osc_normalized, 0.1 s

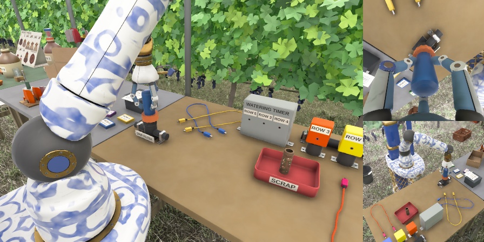R 461 186 136, 0 -2 -100, -98 -20 0, 34, tips 0 -24 146, 22 13 146, -22 13 147. Base. Camera -49 -339 462, 70 52 -48, 59 -81 -2

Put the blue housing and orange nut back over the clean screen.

[0.000, 0.002, -0.027, 0.000, 0.000, 0.000, 0.72, 0.000, 0.000, 0.000, 0.000, 0.000, 0.000, 0.000, 0.000, 0.000, 0.000, 0.000, 0.000]
